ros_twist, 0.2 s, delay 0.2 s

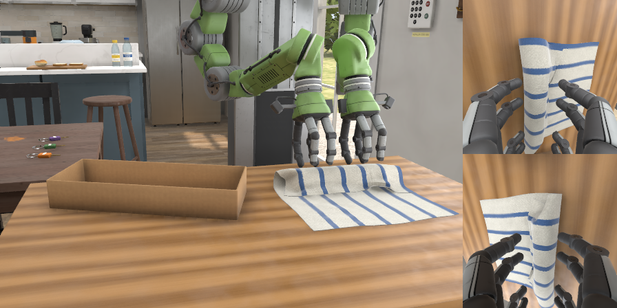R 427 -62 66, 34 0 -94, -94 -1 -34, 58, tips 19 -37 146, 18 37 147, -18 37 147, -18 -37 147. L 427 58 67, 34 1 -94, 94 0 34, 58, tips 18 37 147, 18 -37 147, -18 -37 147, -18 37 147. Base. Camera 1277 -434 340, -94 20 -28, 21 98 0

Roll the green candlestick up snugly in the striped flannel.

right_twist: {linear: {x: -0.017, y: 0.003, z: 0.002}, angular: {x: -0.02, y: -0.17, z: 0.00}}
right_gripper: {position: 0.058}
right_thumb: {thumb_x: 0.000, thumb_y: 0.000, thumb_z: 0.000}
right_index: {index_x: 0.000, index_y: 0.000, index_z: 0.000}
right_middle: {middle_x: 0.000, middle_y: 0.000, middle_z: 0.000}
right_ring: {ring_x: 0.000, ring_y: 0.000, ring_z: 0.000}
left_twist: {linear: {x: -0.010, y: -0.003, z: -0.001}, angular: {x: 0.00, y: -0.17, z: 0.00}}
left_gripper: {position: 0.058}
left_thumb: {thumb_x: 0.000, thumb_y: 0.000, thumb_z: 0.000}
left_index: {index_x: 0.000, index_y: 0.000, index_z: 0.000}
left_middle: {middle_x: 0.000, middle_y: 0.000, middle_z: 0.000}
left_ring: {ring_x: 0.000, ring_y: 0.000, ring_z: 0.000}
cmd_vel: {linear: {x: 0.000, y: 0.000}, angular: {z: 0.00}}
